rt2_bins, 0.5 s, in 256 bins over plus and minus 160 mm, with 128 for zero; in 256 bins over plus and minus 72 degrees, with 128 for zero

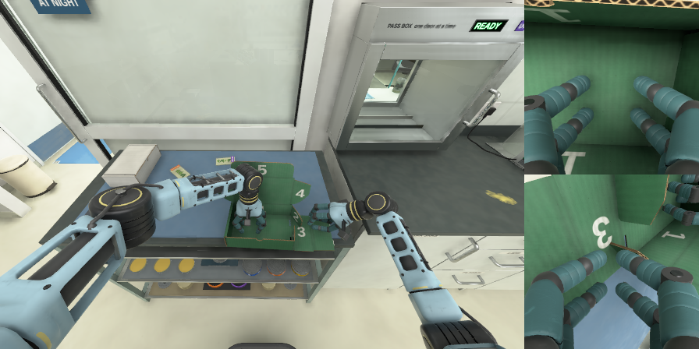R 493 -183 936, 22 67 -71, 22 67 71, 8, tips 19 -12 131, 19 12 131, -19 12 131, -19 -12 131. L 488 42 907, -15 1 -99, 2 100 0, 40, tips 19 28 131, 19 -28 131, -19 -27 131, -19 28 132. Base. Head 0 45. Camera 125 -1 1528, 71 0 -70, 0 -100 0

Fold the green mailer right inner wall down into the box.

0 128 190 123 128 128 123 236 128 128 128 128 128 128 128 128 128 128 128 128 128 128 128 128 128 128 165 128 128 128 128 128 128 128 127 128 128 128 128 128 128 128 128 128
